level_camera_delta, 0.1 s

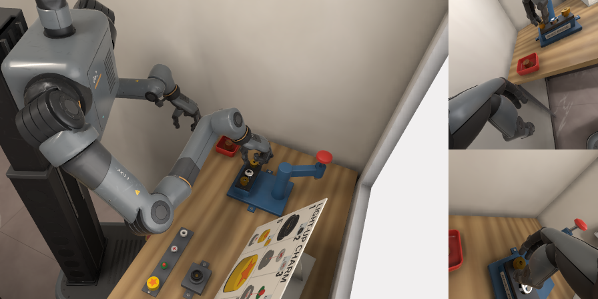R 153 845 794, 1 100 -1, 98 -1 20, 31, tips 16 23 123, 26 70 125, 6 70 124, -13 41 63. L -90 888 994, -10 99 -1, -99 -10 -7, 40, tips 17 -18 123, 26 -75 124, 6 -75 125, -13 -40 67. Base. Camera 932, 5 71 70, 100 -6 0

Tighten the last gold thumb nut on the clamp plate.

R500500500501440500501t501500500i500500500m500500500r500499504 L500500500500500500501t500500500i500500500r500500499 B500500500
